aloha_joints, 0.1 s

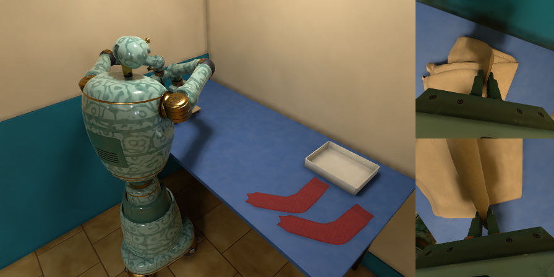R joints 110 1 -114 80 125 -83 31, 506 24 932, 9 -4 -100, 92 -37 9, 11. L joints 106 33 -111 82 115 -87 -36, 590 222 935, 14 9 -99, 92 -37 10, 9. Torso joints 306. Base. Camera -762 -812 1778, 71 37 -61, 44 -90 -4
[1.857, 0.571, -1.939, 1.434, 1.999, -1.511, -0.635, 0.09, 1.918, 0.017, -1.995, 1.389, 2.176, -1.442, 0.533, 0.10, 0.306, 0.000, 0.000, 0.000]

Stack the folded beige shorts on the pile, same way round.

[1.827, 0.532, -1.929, 1.362, 1.991, -1.499, -0.665, 0.05, 1.889, 0.019, -1.996, 1.343, 2.160, -1.440, 0.494, 0.06, 0.306, 0.000, 0.000, 0.000]
